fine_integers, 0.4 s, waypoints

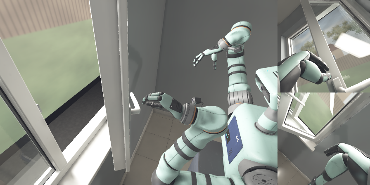R 253 -237 1499, 0 0 -100, 100 0 0, 81, tips 13 -10 103, 18 89 104, 3 90 105. L 439 176 1515, 87 -16 -46, -49 -33 -81, 7, tips 13 -29 104, 18 -48 106, 4 -49 105. Camera 347 524 1815, 27 -76 -59, -93 -35 3
25282,-23711,149914,-22198,-22203,8,8060,1260,-1033,10330,1784,8898,10428,338,8962,10528,43906,17622,151499,-18376,14403,-12601,666,1273,-2905,10442,1753,-4802,10558,389,-4859,10547

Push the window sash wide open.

25350,-23730,149912,-22213,-22203,38,8060,1258,-1031,10331,1784,8896,10429,337,8961,10529,48651,25489,153877,-19512,17370,-16268,0,1420,-3984,10054,1752,-4064,10261,390,-4375,10301
